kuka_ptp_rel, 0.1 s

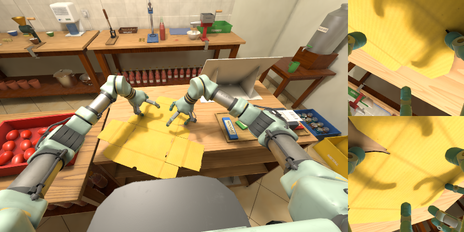R joints 63 26 -62 85 -132 94 124, 570 -58 892, 9 42 -90, 19 88 43, 112, tips 0 -65 146, 55 32 147, -55 32 147. L joints 61 20 -51 69 -141 86 135, 677 85 898, 33 -43 -84, -50 68 -54, 110, tips 0 63 147, 55 -32 147, -55 -32 147. Torso joints 381. Base. Camera 104 -7 1415, 68 -7 -73, -9 -100 0

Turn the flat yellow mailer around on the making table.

R: PTP_REL {A1 0.12, A2 -0.36, A3 0.70, A4 -2.50, A5 0.23, A6 -0.84, A7 -0.18}
R: GRIP(114.9)
L: PTP_REL {A1 0.10, A2 0.58, A3 -1.14, A4 1.83, A5 0.72, A6 1.45, A7 -1.50}
L: GRIP(115.6)
